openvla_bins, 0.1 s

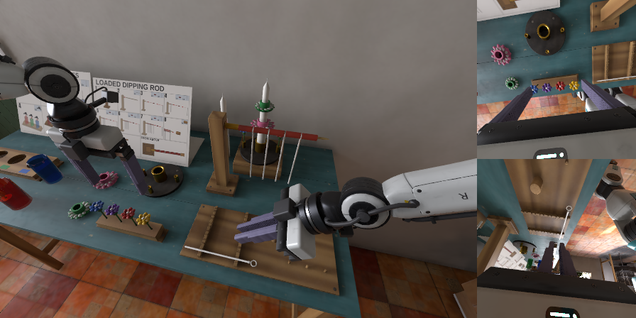R 10 170 450, -69 41 60, -22 66 -71, 14. L -303 62 494, 0 73 68, 98 15 -16, 128. Base. Camera 553, 0 -73 -68

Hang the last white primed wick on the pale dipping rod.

121 139 135 128 128 128 27 128 128 128 128 128 128 255 128 128 128
